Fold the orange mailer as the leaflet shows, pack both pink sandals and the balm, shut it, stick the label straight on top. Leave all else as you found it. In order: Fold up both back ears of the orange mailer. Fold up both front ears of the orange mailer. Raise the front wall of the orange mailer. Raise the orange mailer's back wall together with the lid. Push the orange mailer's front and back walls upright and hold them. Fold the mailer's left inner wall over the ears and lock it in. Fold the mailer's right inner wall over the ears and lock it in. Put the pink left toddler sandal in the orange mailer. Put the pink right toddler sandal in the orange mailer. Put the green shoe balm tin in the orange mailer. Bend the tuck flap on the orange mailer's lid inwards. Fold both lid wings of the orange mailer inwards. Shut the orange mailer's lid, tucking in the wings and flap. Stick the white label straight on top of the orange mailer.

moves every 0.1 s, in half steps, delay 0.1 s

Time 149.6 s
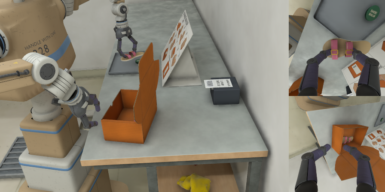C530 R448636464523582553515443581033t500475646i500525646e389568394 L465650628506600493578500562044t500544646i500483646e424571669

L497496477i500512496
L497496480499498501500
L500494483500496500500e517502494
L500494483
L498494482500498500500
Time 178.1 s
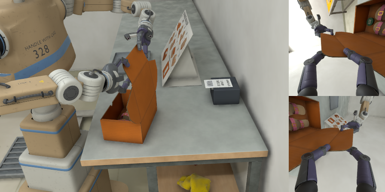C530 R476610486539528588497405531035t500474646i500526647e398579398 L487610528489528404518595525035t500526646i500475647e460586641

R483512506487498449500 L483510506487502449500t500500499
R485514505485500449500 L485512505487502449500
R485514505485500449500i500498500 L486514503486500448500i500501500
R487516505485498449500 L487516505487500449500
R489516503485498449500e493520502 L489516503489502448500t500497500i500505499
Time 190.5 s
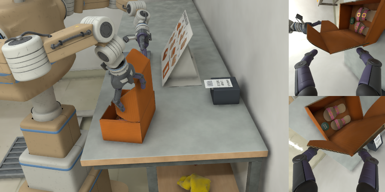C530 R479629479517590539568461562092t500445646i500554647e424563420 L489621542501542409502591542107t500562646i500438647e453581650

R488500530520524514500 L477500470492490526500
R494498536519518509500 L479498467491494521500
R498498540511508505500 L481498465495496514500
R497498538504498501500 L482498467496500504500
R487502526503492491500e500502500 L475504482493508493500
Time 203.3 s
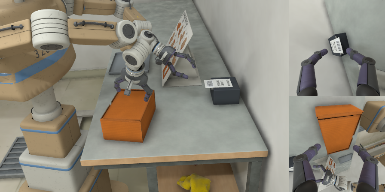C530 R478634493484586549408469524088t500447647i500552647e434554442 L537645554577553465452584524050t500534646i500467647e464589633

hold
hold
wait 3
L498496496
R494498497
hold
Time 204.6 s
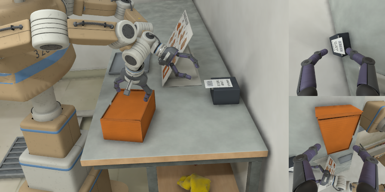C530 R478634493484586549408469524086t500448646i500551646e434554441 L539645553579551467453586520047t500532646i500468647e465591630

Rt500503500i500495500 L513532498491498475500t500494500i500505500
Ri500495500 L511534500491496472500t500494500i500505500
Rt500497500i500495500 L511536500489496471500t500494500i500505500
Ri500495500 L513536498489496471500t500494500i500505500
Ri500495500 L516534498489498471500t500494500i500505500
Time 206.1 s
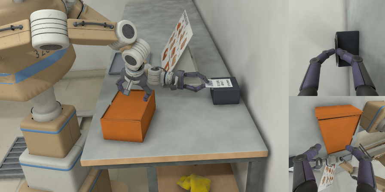C530 R478634493484586549408469524064t500449646i500530647e434554441 L553660551593507465494600502000t500505646i500489647e458618604

Ri500495500 Lt500493497i500508496
Ri500495500 Lt500489494i500514493
Ri500495500 Lt500486493i500518491
Ri500495500
Ri500495500 Lt500488494i500518491
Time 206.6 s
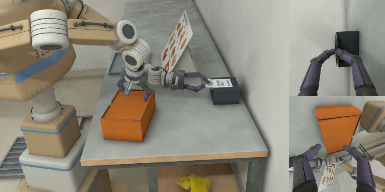C530 R478634493484586549408469524057t500449646i500523647e434554441 L554660551593507465494600502000t500503645i500491646e458618604

Ri500495500
Ri500495500
Ri500495500
Ri500495500
Ri500495500
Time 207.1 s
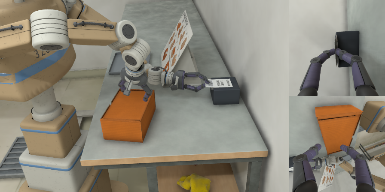C530 R478634493484586549408469524050t500449646i500516647e434554441 L554660551593507465494600502000t500503645i500491646e458618604

Rt500504500i500498499
Rt500508500i500496498
Ri500496498
Ri500497499 Lt500489494i500517491
Rt500503500i500497500
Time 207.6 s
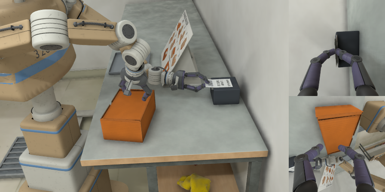C530 R478634493484586549408469524038t500455646i500510645e434554441 L554660551593507465493600502000t500503645i500491646e458618604

Ri500497500 Lt500490494
Rt500503500 Li500516491
Rt500503500i500497500
Lt500491494i500515492
Rt500507499i500494497 Lt500490494
Rt500505500i500505502 Li500516492
Rt500505500i500506502
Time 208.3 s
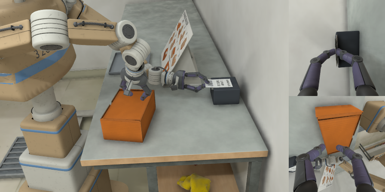C530 R478634493484586549408469524026t500462646i500504644e434554441 L554660551593507465494600502000t500504645i500492645e458618604

Rt500504501 Lt500489494
Rt500505500
Rt500505500
Rt500505500 Li500517492
Rt500505500 Lt500488495
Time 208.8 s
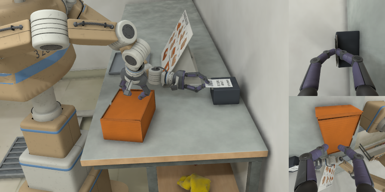C530 R478634493484586549408469524023t500470646i500510646e434554441 L554660551593507465494600502000t500504645i500492645e458618604

Rt500505500
Rt500505500
Rt500505500
Rt500505500
Rt500505500
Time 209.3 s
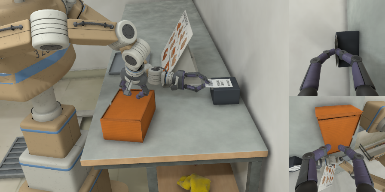C530 R478634493484586549408469524016t500477646i500510646e434554441 L554660551593507465493600502000t500503645i500491646e458618604

Rt500505500
Rt500505500
Rt500505500
Rt500505500
R496498496500502500500t500503499i500496499 L496494499
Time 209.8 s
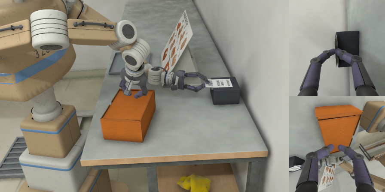C530 R478634493484586549408469524008t500485646i500510646e434554441 L554660551593507465493600502000t500503645i500491646e458618604

R498498482501510499500t500503500i500500501 L496488499
R499498463501518499500t500505498i500493497 L494476500e514482511
R497498442504526498500t500501500i500502500 L487446502
R498498429507532498500 L480418503
R497498436507530498500 L473406502
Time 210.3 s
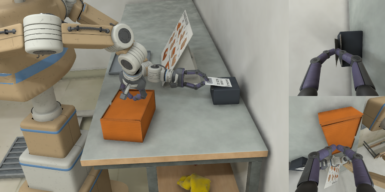C530 R478634486491585551411469535000t500491645i500506645e430555432 L553655551593507465493600502000t500503645i500491646e461614609

R497500451504524498500i500502501 L467408497500502500500e517446552
R498498473500514500500 L451430481500506500500e512460534
R498498493500504500500 L434456465499510501500
L424476453500512503500
L422486448500512503500
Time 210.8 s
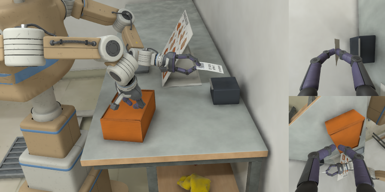C530 R479634475501584555419469549004t500490646i500510647e424557421 L542637548592508462492600503000t500503645i500491646e464603622

L419492446500514503500
L421492447500514503500e501508482
L421492447500514503500e504508476
L421490447500514503500e502512472
L419492448500512503500
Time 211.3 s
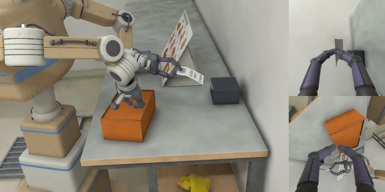C530 R479634475501583555418469549004t500490646i500510647e424557421 L521634533586512451489599504000t500503645i500491646e464604619

L418492447500512503500
L421492447500512503500
L421490447500514503500e481540471
L419492448500514503500e465554475
L419490448500514503500e454564476
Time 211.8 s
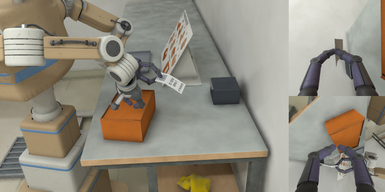C530 R479634475501583555418469549004t500490646i500510647e424557421 L500633519580515441486599506000t500503645i500491646e461612610

L419490448500512503500e450562472
L421492450500512503500e447556466
L421492450500512503500e447550463
L422492451502514504500e444548463
L431500457503512508500
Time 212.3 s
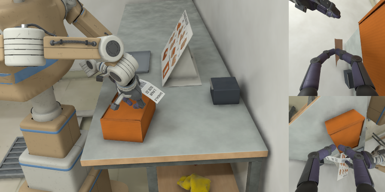C530 R479634475501583555418469549004t500490646i500510647e424557421 L479632505572518433483598509000t500503645i500491646e447629601

L444512466506510514500
L466520481509506517500
L484522496509502517500
L494514503
L497504503502500504500
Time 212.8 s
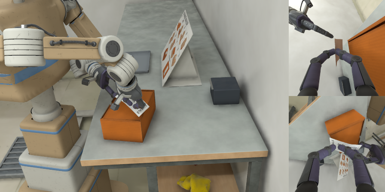C530 R479634475501583555418469549004t500490646i500510647e424557421 L467636497564531429472595516000t500503645i500491646e440634594

hold
hold
hold
hold
L497496503
R499496504 L497496506
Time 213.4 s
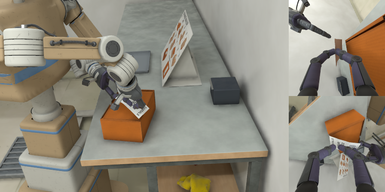C530 R479634475501583555418469549004t500490646i500510647e424557421 L467637497563532430471594517000t500503645i500491646e440634594

hold
hold
hold
B499498504
B495493517
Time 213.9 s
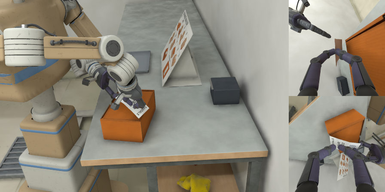C530 R479634475501583555418469549004t500490646i500510647e424557421 L467637498563532430471594517000t500503645i500491646e440634595

B491487535
B487481551
B484476561
B483475564
B484477559
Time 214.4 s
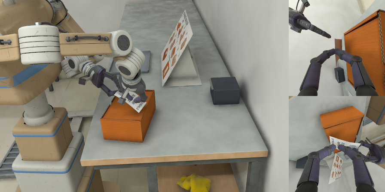C530 R479634485492583554411469534004t500490646i500510647e432557422 L464637505574532441468594512000t500503645i500491646e424634596

B487482549
B491487535
B496494516
hold
hold
